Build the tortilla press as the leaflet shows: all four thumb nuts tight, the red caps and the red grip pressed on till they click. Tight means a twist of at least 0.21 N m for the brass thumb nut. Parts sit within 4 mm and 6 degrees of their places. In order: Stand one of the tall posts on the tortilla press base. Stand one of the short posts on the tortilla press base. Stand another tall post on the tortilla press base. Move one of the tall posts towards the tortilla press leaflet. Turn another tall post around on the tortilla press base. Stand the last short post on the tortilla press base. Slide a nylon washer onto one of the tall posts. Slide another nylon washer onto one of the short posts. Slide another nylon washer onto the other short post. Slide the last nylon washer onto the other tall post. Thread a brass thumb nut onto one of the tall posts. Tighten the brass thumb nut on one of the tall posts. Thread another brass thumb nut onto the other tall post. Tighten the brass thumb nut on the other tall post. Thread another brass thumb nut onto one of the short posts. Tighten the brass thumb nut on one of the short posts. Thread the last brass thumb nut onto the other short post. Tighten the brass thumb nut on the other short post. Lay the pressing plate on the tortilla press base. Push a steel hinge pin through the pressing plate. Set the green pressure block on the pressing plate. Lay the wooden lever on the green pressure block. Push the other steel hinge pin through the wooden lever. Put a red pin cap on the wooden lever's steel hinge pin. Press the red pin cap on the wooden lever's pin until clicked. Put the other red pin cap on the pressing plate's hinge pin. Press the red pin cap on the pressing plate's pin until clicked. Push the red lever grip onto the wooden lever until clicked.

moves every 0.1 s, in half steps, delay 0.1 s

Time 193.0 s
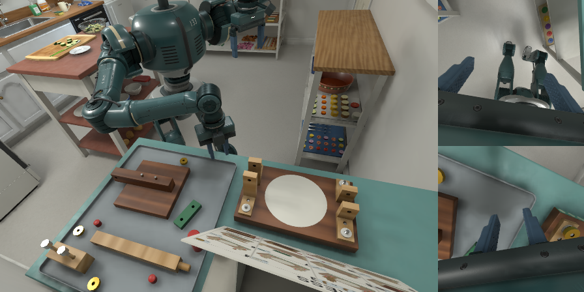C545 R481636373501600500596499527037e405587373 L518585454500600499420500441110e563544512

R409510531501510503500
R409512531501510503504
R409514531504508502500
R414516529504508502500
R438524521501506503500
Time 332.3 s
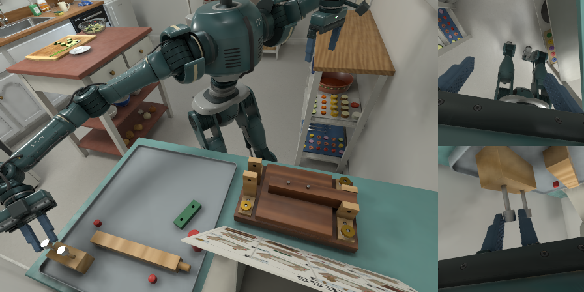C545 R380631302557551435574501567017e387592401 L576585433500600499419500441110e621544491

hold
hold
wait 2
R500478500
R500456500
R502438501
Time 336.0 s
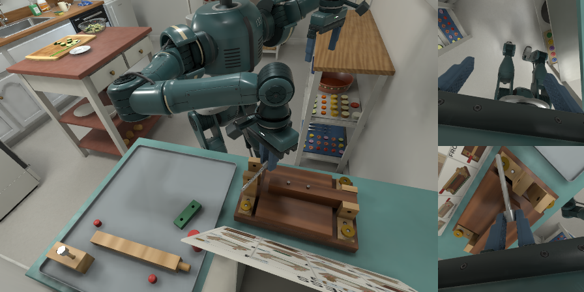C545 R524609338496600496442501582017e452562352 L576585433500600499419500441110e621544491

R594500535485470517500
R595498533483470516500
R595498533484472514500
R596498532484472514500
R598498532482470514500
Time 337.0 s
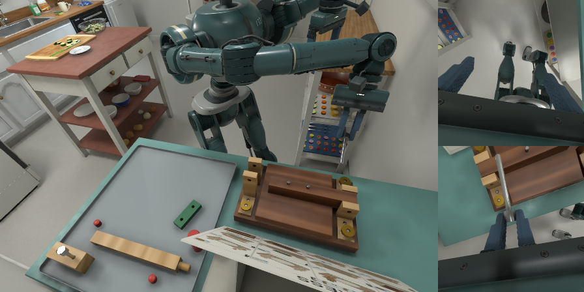C545 R577610357482589458408500539017e512559375 L576585433500600499419500441110e621544491

R557576515487484503500
R530594503493492501500
R507598495
R495576484
R493546479
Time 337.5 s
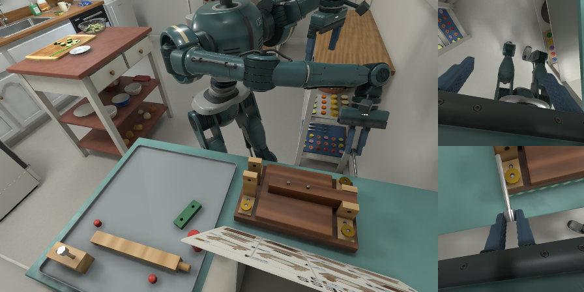C545 R584633358484586452405500532017e519572381 L576585433500600499419500441110e621544491

R495520484
hold
hold
R500500500
R498500499
R494500499
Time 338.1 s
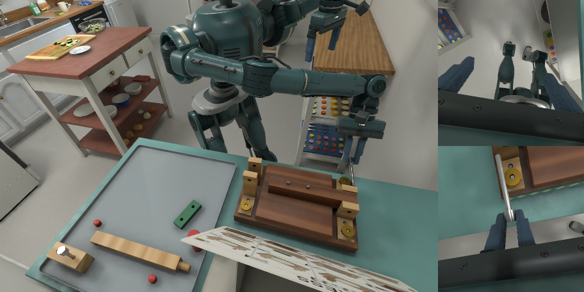C545 R583635356484586452405500532017e518573380 L576585433500600499419500441110e621544491

R490500497
R490498497501502498500
R490498497503502499500
R490498497
R488500496
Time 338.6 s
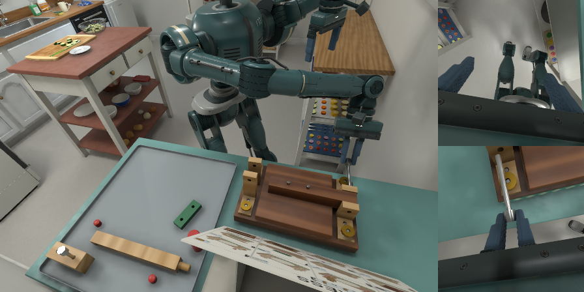C545 R581635355484587453405500533017e516572377 L576585433500600499419500441110e621544491

R492500494500502500500
R495500491
R496500489
R496500489
R495500488
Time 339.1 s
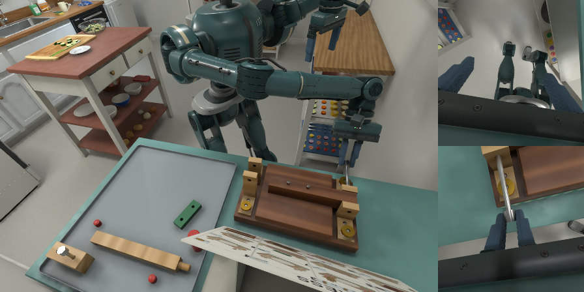C545 R579635352484587453406500534017e514572376 L576585433500600499419500441110e621544491

R496500489
R496498489
R496498489
R496500489
R496500489
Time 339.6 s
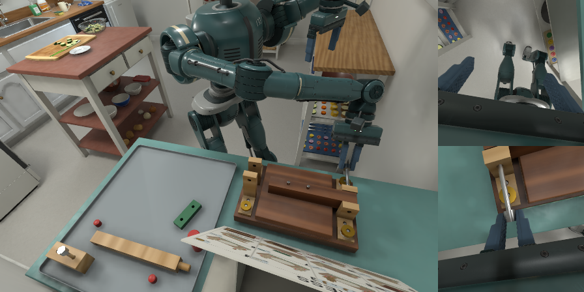C545 R578635349484587453406500534017e513572374 L576585433500600499419500441110e621544491

R496500489
R496498489
R495500488
R496500489
R496500489
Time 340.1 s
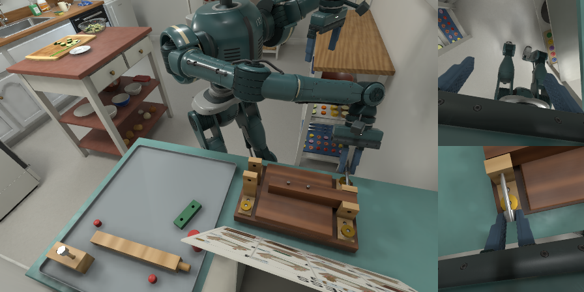C545 R577635346484587453406500534017e512572373 L576585433500600499419500441110e621544491

R496500489
R496500489
R496498489
R496498489
R496500489
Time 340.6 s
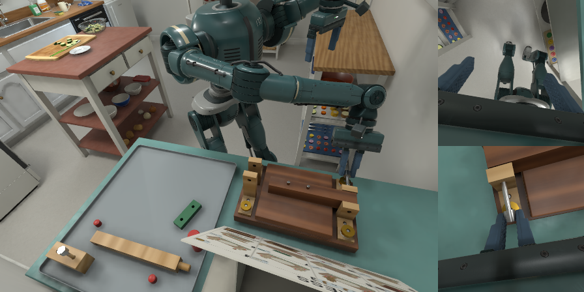C545 R576635344484587453406500534017e511572372 L576585433500600499419500441110e621544491

R496500489
R496500489
R496500489
R496500489
R496500489
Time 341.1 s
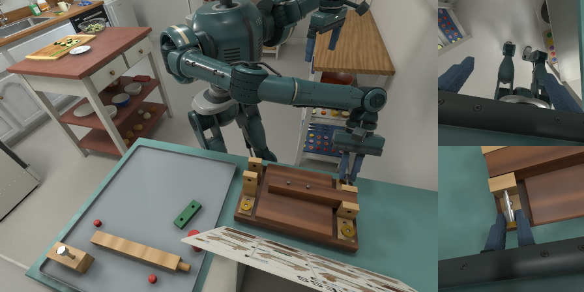C545 R575635341484587453406500534017e510572371 L576585433500600499419500441110e621544491

R496498489
R496498489
R496500489
R496500489
R496500489
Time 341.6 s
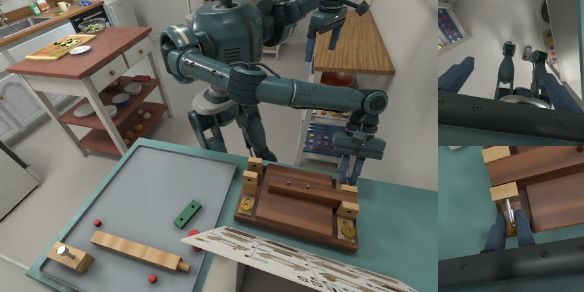C545 R574635338484587453406500534017e509572371 L576585433500600499419500441110e621544491

R496500489
R496500489
R496500489
R496500489
R496498489
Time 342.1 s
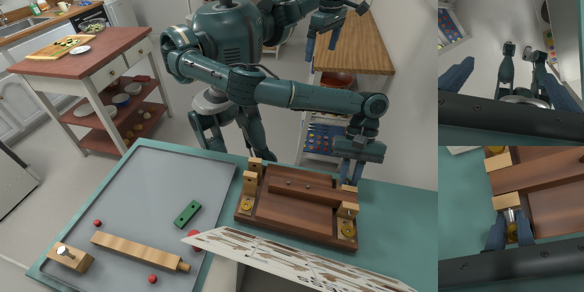C545 R572635334484587453406500534017e509572370 L576585433500600499419500441110e621544491

R495498491
R495498491
R500500500500500500500
hold
hold
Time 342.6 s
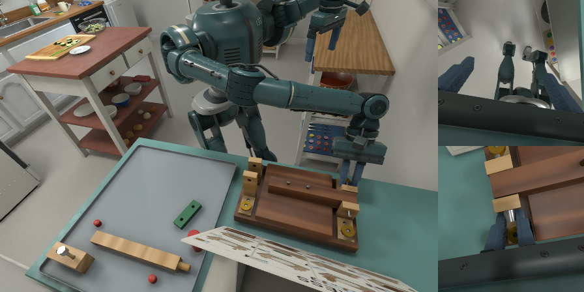C545 R572635334484587454406500533017e508572370 L576585433500600499419500441110e621544491

hold
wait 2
R498500499498500499510
R499500497498500499508
hold
R500500500
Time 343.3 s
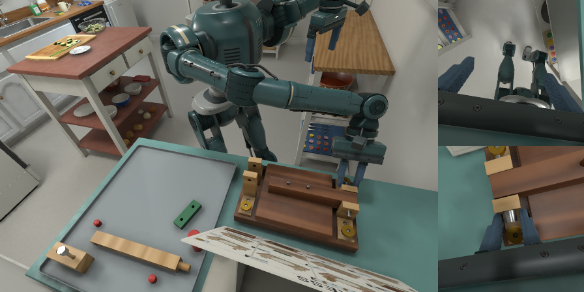C545 R572635334484587453406501533025e508572369 L576585433500600499419500441110e621544491

R500500500
R496484503
R494462508502500501500
R472452497504502500500
R444456473506506501504
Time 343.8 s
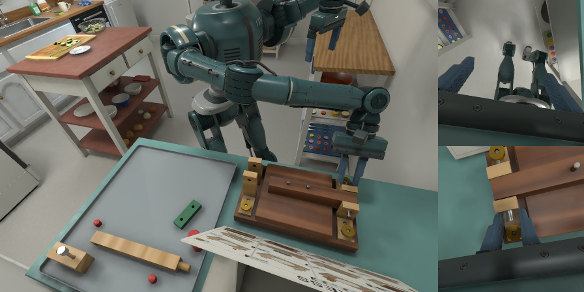C545 R570628335484587454406500534025e505568367 L576585433500600499419500441110e621544491

R422468455511508501500
R413480450511508501500
R410488451511508501500
R410494456512508499504
R408498461512508499500
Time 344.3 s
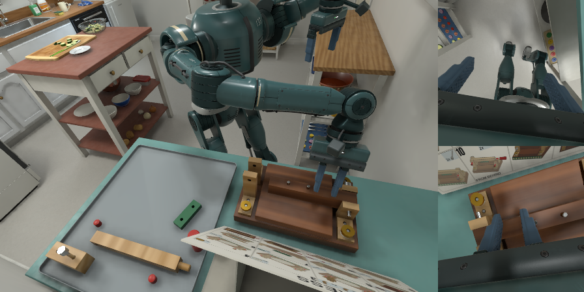C545 R547623322481591464409497540033e484563356 L576585433500600499419500441110e621544491

R405500467510508498500
R401500474510506498500
R399500479513506497503
R399502484513508497500
R400502491511508496500
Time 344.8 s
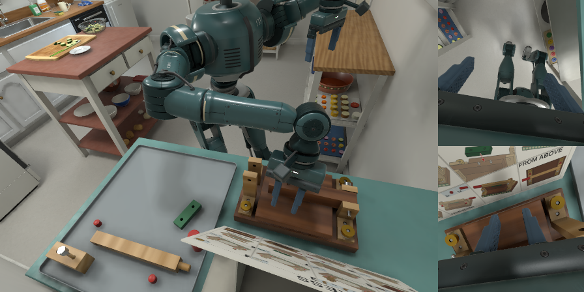C545 R517623314481595476412494547036e459564352 L576585433500600499419500441110e621544491

R401502498512508495500
R400500504512508495504
R399500510512508495500
R400500518511508492500
R403502526512510490500
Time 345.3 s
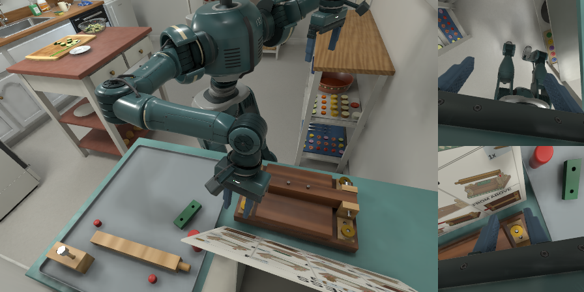C545 R491623316486598486415495552040e431566356 L576585433500600499419500441110e621544491

R405506534512510490504
R412518539511508492500
R419536543510508489500
R428554542510506489500
R438566541509506491500
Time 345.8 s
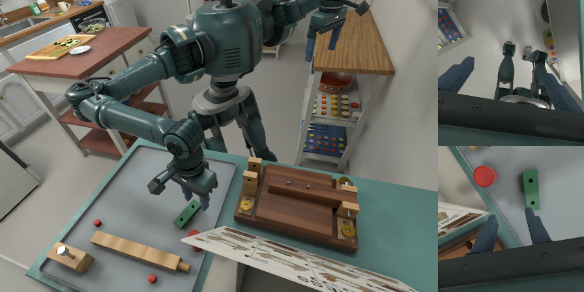C545 R468631326495600497418498558044e408572369 L576585433500600499419500441110e622544491

R455564533505506494500
R474552521502504496503
R488532510
R496512503503500499500
hold
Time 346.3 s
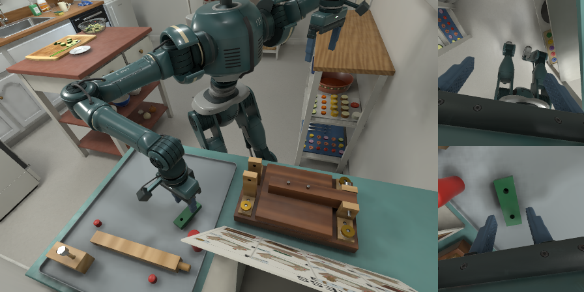C545 R461642332499600500420499560047e401575375 L576585433500600499419500441110e621544491

R500500500500500500500
hold
hold
R499502497
R497512492
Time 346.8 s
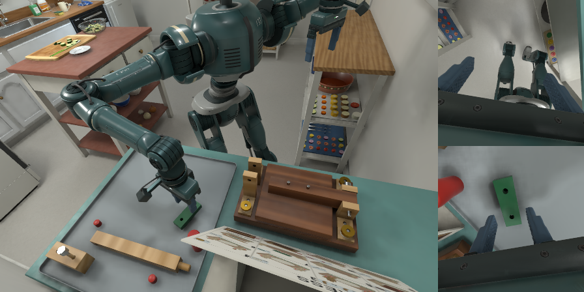C545 R461643331499600500420499560047e401575375 L576585433500600499419500441110e621544491

R495524488500502500500
R495540491
R497548496
R501538498
R502522501
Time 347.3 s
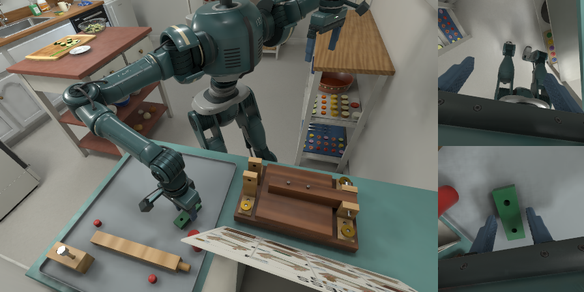C545 R460652330499600500421499561047e403576373 L576585433500600499419500441110e621544491

R500510500
hold
hold
R500498500500500500460
R500498500500500500460
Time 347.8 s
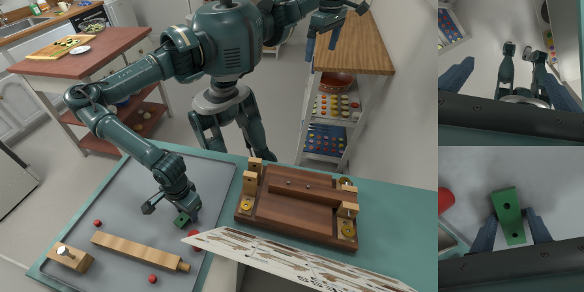C545 R460653330499600500421499561041e403576373 L576585433500600499419500441110e621544491

R500500500500500500460
hold
hold
hold
R504476500500502500500
R509448500500508500500
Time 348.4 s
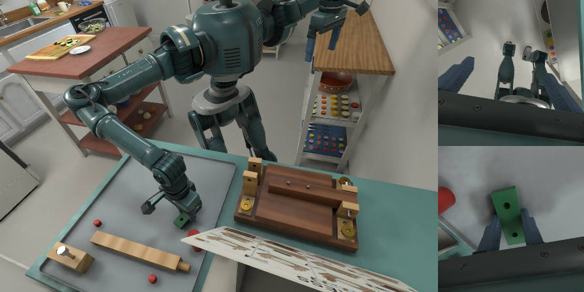C545 R460653330499600500421499561031e403576373 L576585433500600499419500441110e621544491

R521424502500516500500
R531412504500522500500
R538408503500528500500e516478486 Le500500500
R540410504502530501500
R543416503502532501500
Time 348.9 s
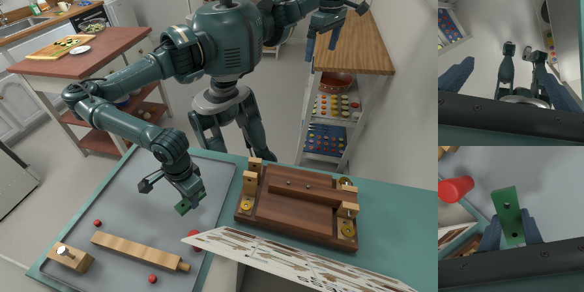C545 R468630330499600499434500575031e406572371 L576585433500600499419500441110e621544491

R547426505502534501500
R551438505500534500500
R554454504500534500500
R554470504500534500500
R555484505500534500500
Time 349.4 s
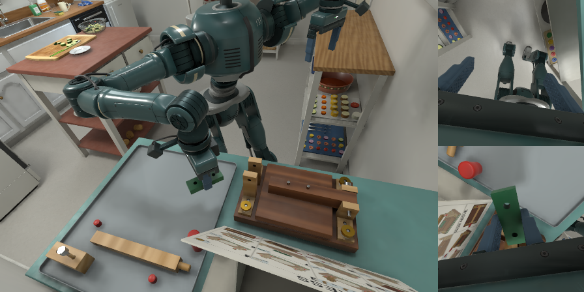C545 R481613331498600500462500592031e416566363 L576585433500600499419500441110e621544491

R558494504503534499500
R563498504501534498500
R566500506500534500500
R571500506500534500500e558480477
R577500507500534500500
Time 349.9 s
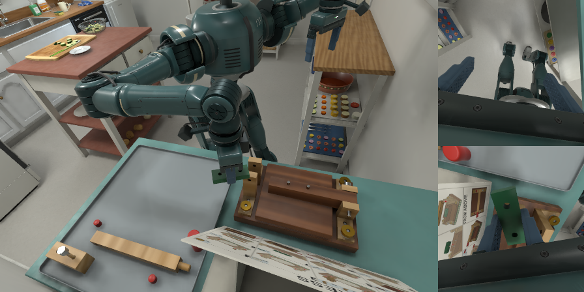C545 R498612333498600501494499600031e430562357 L576585433500600499419500441110e621544491

R583502508500534500500
R589510508500532500500
R593518506501530498500
R593530506501526498500
R584540506498522499500
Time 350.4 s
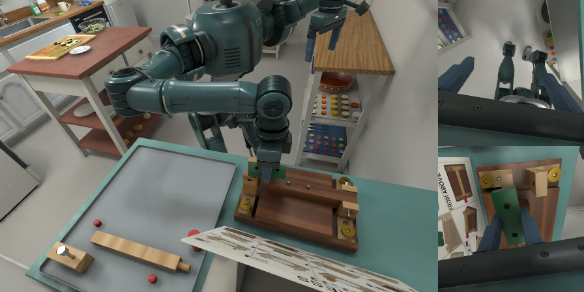C545 R522615335499600502524499597031e453561352 L576585433500600499419500441110e622544491

R558544504498514499500
R530538502500506500500
R511522501500502500500
hold
hold
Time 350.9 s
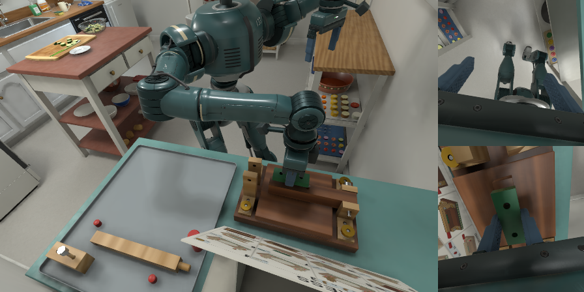C545 R534624336499600501533499594031e461564352 L576585433500600499419500441110e621544491

hold
hold
R504500497
R509502495
R511504496498500499500
R511504496
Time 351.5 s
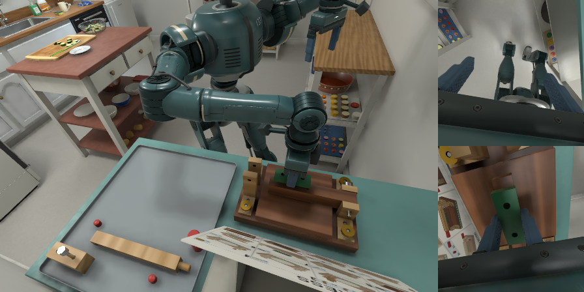C545 R535624336499600501533500595031e462564352 L576585433500600499419500441110e621544491

R509504495
R509504495
R509504495
R511504496
R511504496
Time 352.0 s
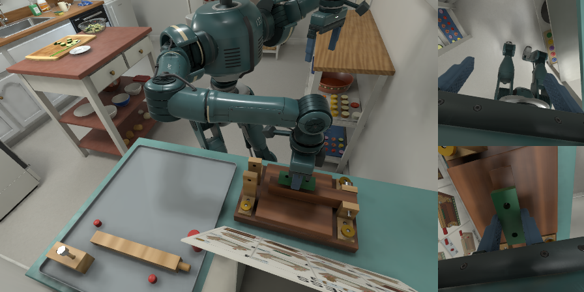C545 R538625334499600501533500594031e465565352 L576585433500600499419500441110e622544491

R508504497
R504508497
R500510500
R500512500
R500512500
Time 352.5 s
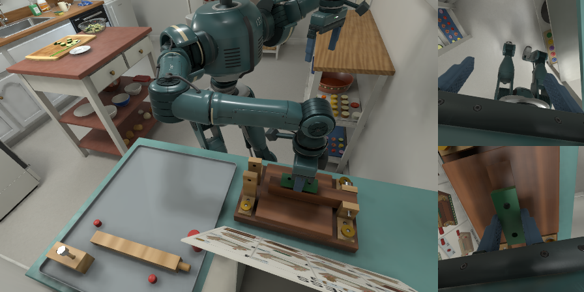C545 R539628334499600501533500595031e466566352 L576585433500600499419500441110e621544491

R500510500
R500510500
R500512500
R498512499
R500500500
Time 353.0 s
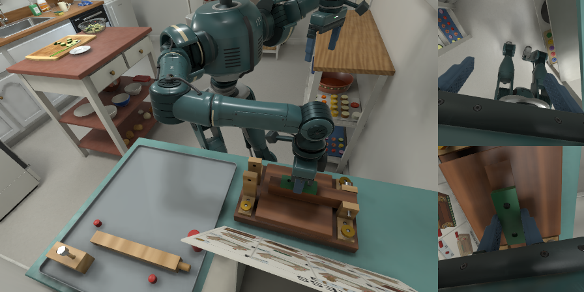C545 R539629334499600500533500595031e467567352 L576585433500600499419500441110e622544491

hold
hold
hold
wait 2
R500500500500500500510
R500500500500500500508
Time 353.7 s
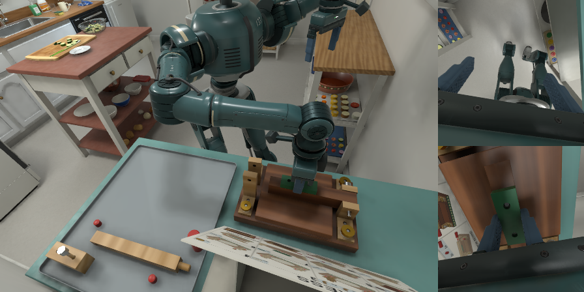C545 R539629334499600501533500595031e467567352 L576585433500600499419500441110e621544491

hold
hold
R496492500
R489468499499500502500
R474448494
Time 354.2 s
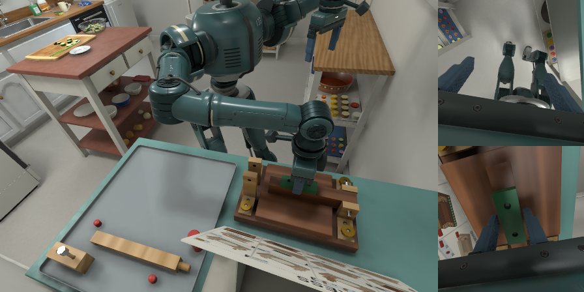C545 R538626334499600500533500595039e466565352 L576585433500600499419500441110e622544491

R445442489501500503500
R420446485504498506500
R408456484503498508500
R404466482503500508503
R402474481503500508500
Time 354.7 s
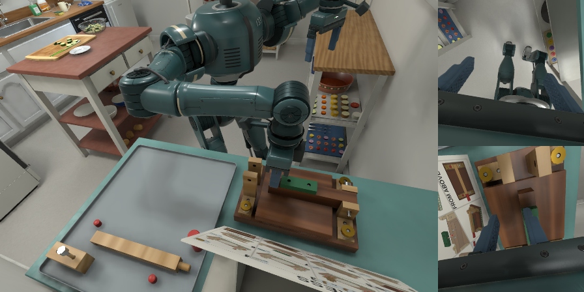C545 R517613330494600502532500595039e449561352 L576585433500600499419500441110e622544491

R400480482503498508500
R398488481503498508500
R398494481503500508500e435500519
R398498481502500510500
R396498480502500510500
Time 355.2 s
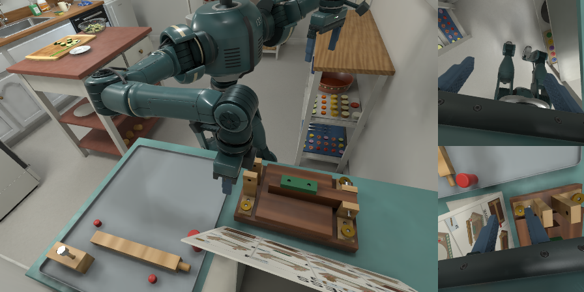C545 R489610324486599504531501595042e430561357 L576585433500600499419500441110e622544491

R397500478503500508500
R399500479503498508500
R398500481502498510500
R398502481502500510503
R399504479503500508500
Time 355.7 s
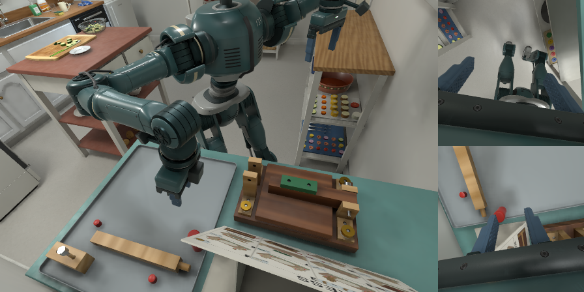C545 R460610319478597506531501595045e416565364 L576585433500600499419500441110e622544491

R399510479503500508500
R401520480501498507500
R404532482500498509500
R409546482502500510500
R415558483503500508500
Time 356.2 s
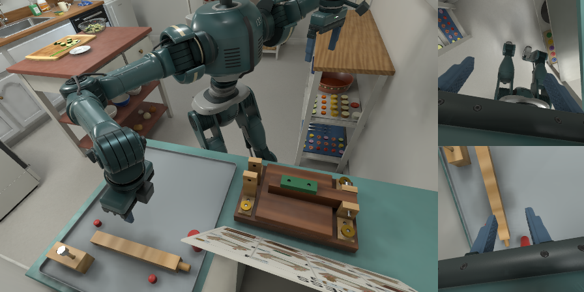C545 R434617313471595508530501595045e407570370 L576585433500600499419500441110e622544491

R423566484502500505500
R427570486500500504500
R428572487499500506500
R436568489
R456554494501500503500
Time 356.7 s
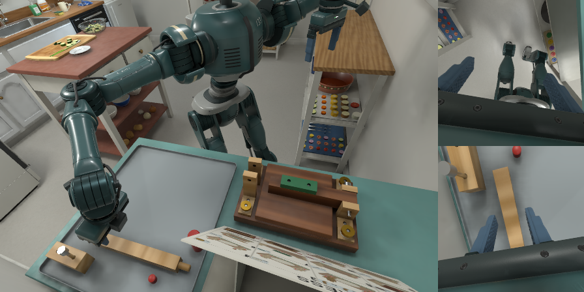C545 R413636309467594509529501596045e403574373 L576585433500600499419500441110e622544491

R474534498
R491516500499498502500
hold
hold
hold
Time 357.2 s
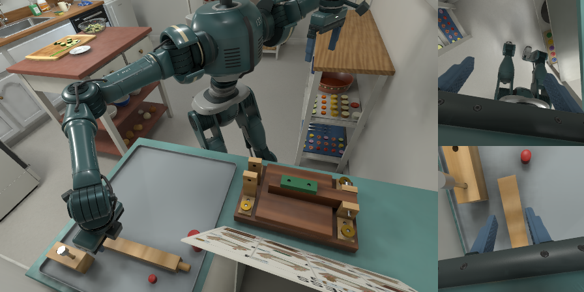C545 R410640309466593509529501596045e403575373 L576585433500600499419500441110e621544491

R512512499500502500500
R521528497e513496487
R527542495500502500500e520496481
R529548492e524500478
R521538493e520504483
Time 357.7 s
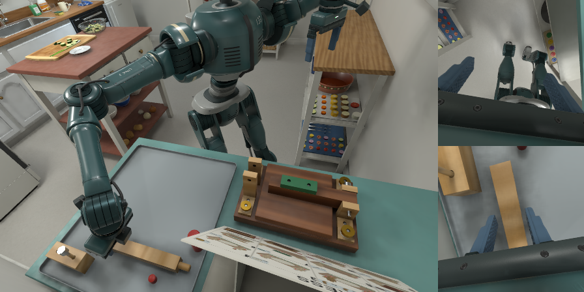C545 R416649308466593510530501595045e408574369 L576585433500600499419500441110e622543491

R513522497e510504489
R507510499e503502495
Re501500498
hold
R500500500501500498460
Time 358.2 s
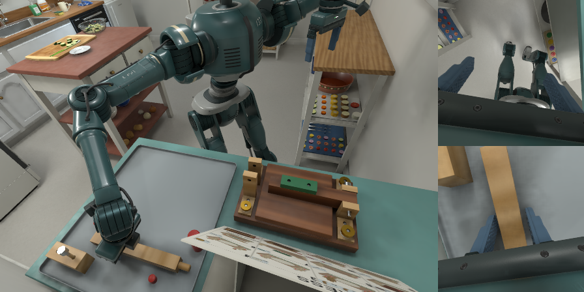C545 R417652308466593510530501595045e409575368 L576585433500600499419500441110e622544491

R500500500500500500460
R500500500500500500460
hold
hold
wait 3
R500474500
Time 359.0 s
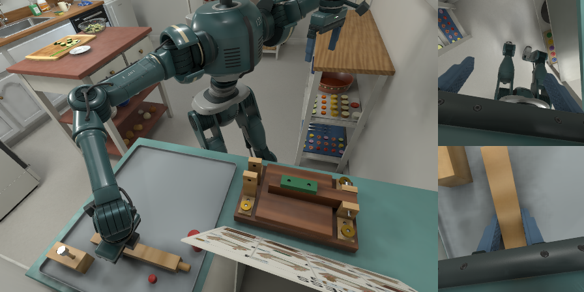C545 R417652308466594510530501595032e409575368 L576585433500600499419500441110e622544491

R500444500
R500418500
R500402500
R502396501
R506398505
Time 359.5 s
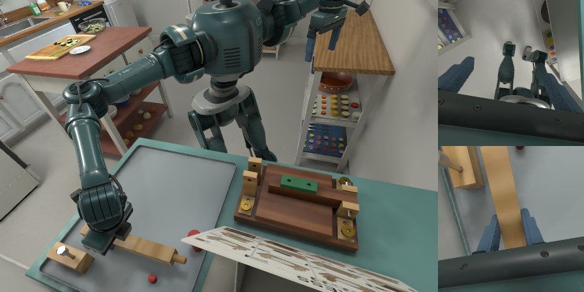C545 R417633308466594510530501595032e406572371 L576585433500600499419500441110e622544491

R521406517
R538418532
R558442546
R573468556
R581486562e501488503
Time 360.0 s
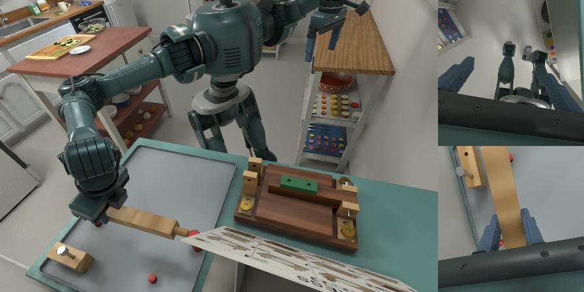C545 R427611316466594509530502595032e404570372 L576585433500600499419500441110e622544491

R584496566e505482498
R584500566e510482494
R584502566503502499500
R584502564
R585502562
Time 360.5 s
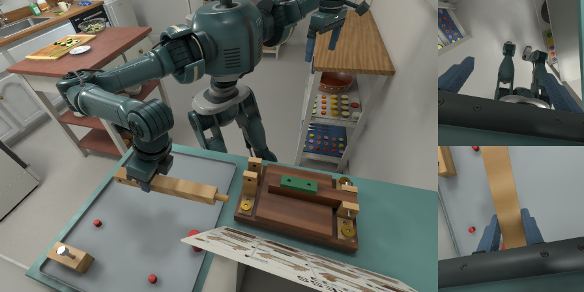C545 R449610333466593509531502595032e407566370 L576585433500600499419500441110e621544491

R592502552
R598502541503502499500
R600502527e570462461
R603500513501502498500
R606500498
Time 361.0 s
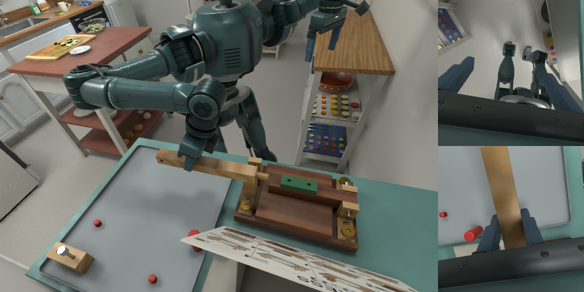C545 R475610344465593510531501595032e425557360 L576585433500600499419500441110e621544491

R605502490
R605502485
R605500485
R604500484499502497500
R604502484
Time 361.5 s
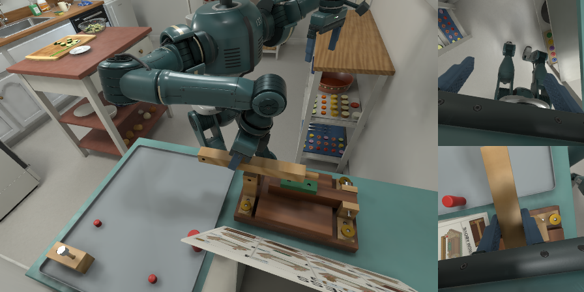C545 R503610341466593511532501595032e452554354 L576585433500600499419500441110e621544491

R604506484e607500499
R599508484e604502507
R575516488e579510508
R546522492e548512506
R521516495
